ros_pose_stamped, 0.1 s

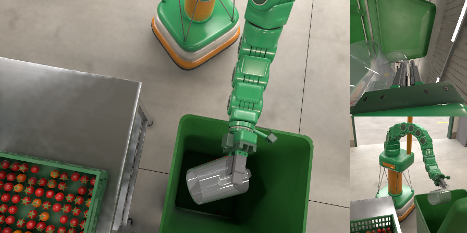R 521 784 267, 71 68 16, -28 8 96, 13. Camera 630 661 983, -10 -14 -98, -82 57 0
pose: {position: {x: 0.5212, y: 0.7840, z: 0.2675}, orientation: {x: 0.178, y: 0.624, z: 0.656, w: 0.385}}
gripper: {position: 0.0126}

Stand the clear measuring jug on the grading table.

pose: {position: {x: 0.5426, y: 0.7584, z: 0.2714}, orientation: {x: 0.228, y: 0.624, z: 0.655, w: 0.360}}
gripper: {position: 0.0001}
